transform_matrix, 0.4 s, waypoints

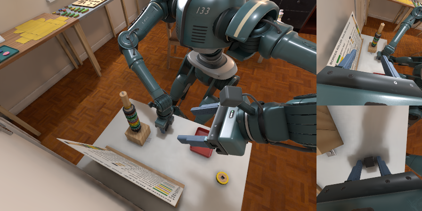R 357 112 14, 0 0 -100, -90 -44 0, 44. L 429 333 408, 35 -71 -61, -90 -44 -1, 74. Base. Camera 580 454 728, -31 -53 -79, -80 59 -8
right matrix: 0.437 -0.900 0.001 0.357 -0.900 -0.437 -0.003 0.112 0.004 0.000 -1.000 0.014; gripper: 0.044
left matrix: 0.262 -0.900 0.348 0.429 -0.554 -0.435 -0.710 0.333 0.790 -0.007 -0.613 0.408; gripper: 0.074
base: 0.000 0.000 0.000

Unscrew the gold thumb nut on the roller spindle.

right matrix: -0.012 -1.000 0.023 0.362 -1.000 0.011 -0.027 0.113 0.027 -0.023 -0.999 0.105
left matrix: 0.262 -0.900 0.348 0.429 -0.554 -0.435 -0.710 0.332 0.790 -0.007 -0.613 0.408
